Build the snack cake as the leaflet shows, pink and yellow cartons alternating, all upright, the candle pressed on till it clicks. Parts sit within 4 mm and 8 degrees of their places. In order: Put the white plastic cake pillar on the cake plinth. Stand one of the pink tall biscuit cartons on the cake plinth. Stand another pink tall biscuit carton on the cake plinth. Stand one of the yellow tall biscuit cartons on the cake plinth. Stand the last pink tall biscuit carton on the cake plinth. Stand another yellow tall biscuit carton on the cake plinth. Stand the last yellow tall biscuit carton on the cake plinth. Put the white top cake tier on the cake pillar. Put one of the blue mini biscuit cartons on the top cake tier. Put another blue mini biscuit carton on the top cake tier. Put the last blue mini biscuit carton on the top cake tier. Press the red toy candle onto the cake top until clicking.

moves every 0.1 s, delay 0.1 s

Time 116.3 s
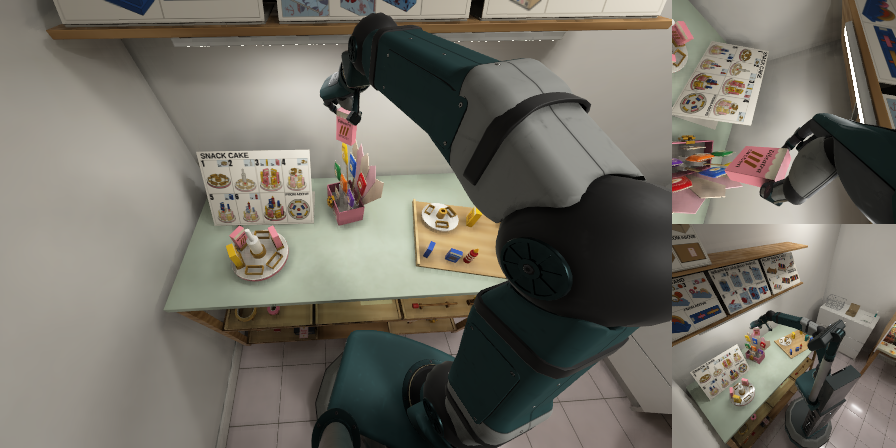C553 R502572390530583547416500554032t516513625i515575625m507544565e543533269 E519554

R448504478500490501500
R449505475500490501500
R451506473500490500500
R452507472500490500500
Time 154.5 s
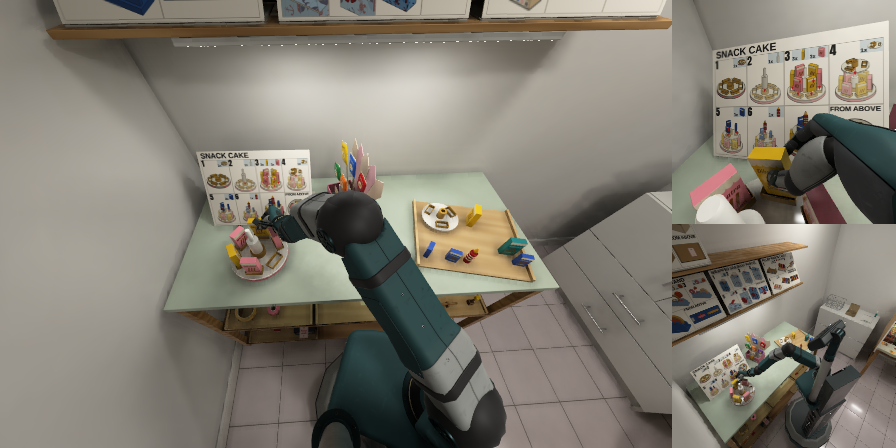C553 R431666374426567504509504599009t516530624i516562626m506545564e507566299 E519554

hold
R500500500500500500500
hold
hold
R496499500501498498500
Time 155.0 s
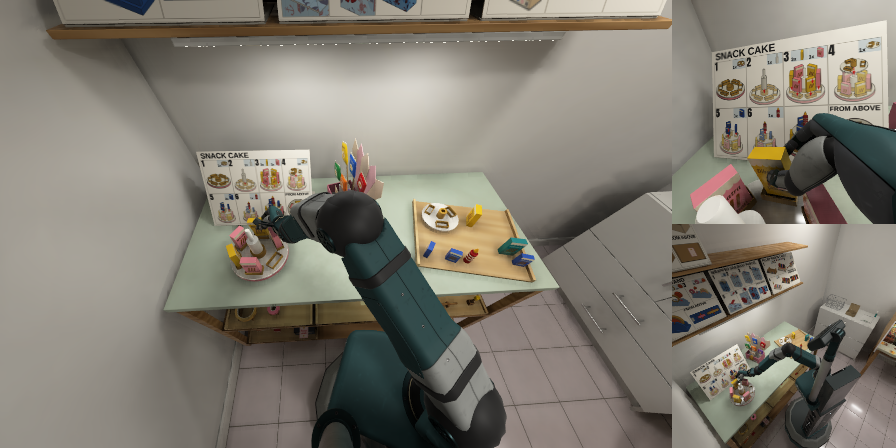C553 R431666374426567504510504599009t516530624i516562626m506545564e507566299 E519554

R493498500502496496500
R491497499502496496500
R492498499502496496500
R496502500
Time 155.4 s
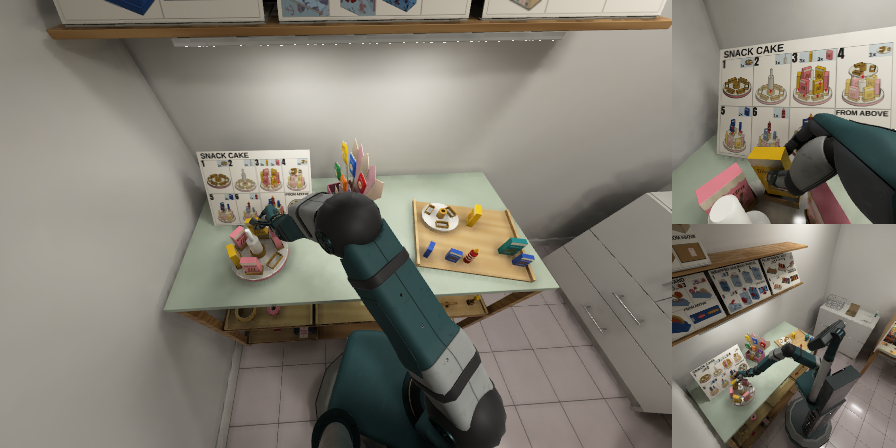C553 R428666374429570502505501600009t515530624i516562626m506545564e506566299 E519554

R499506500501499499500
R500508500
R501508500500500500500
R502507500499500499500
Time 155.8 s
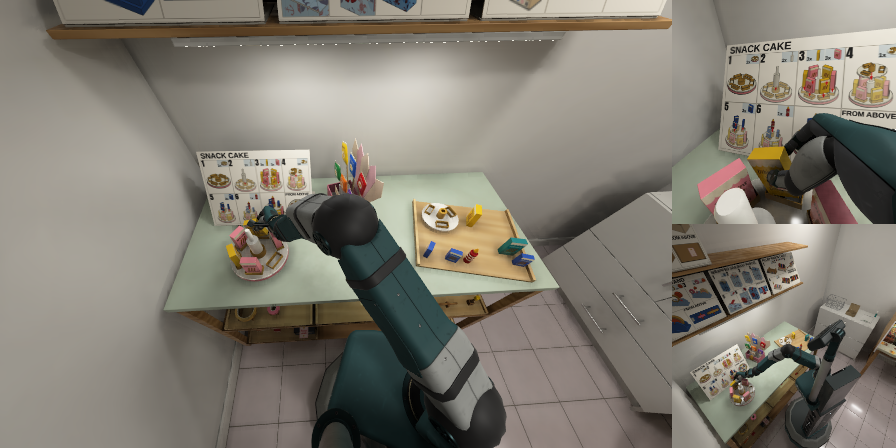C553 R427669374430571502503500600009t515530624i516562626m506545564e505568300 E519554

R503506501499500497500
R505507501498499496500
R505506501498499496500
R504503501
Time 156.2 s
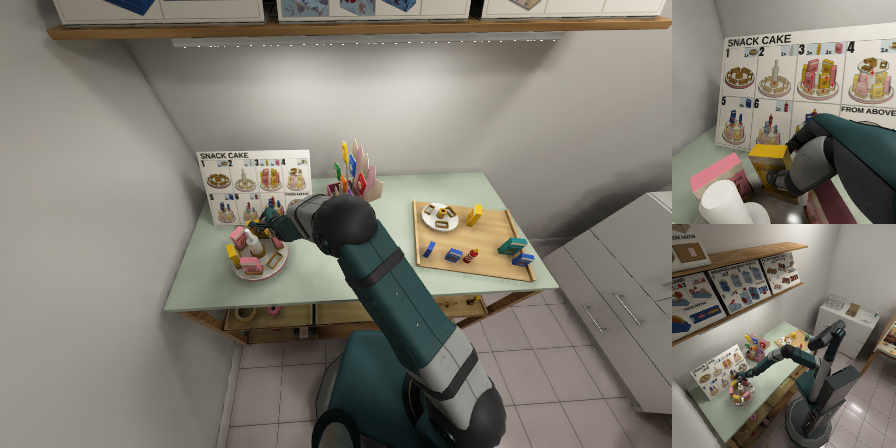C553 R429671374433574500502502600009t515530624i516562626m506545564e505568301 E519554

R502501500499500499500
hold
hold
hold
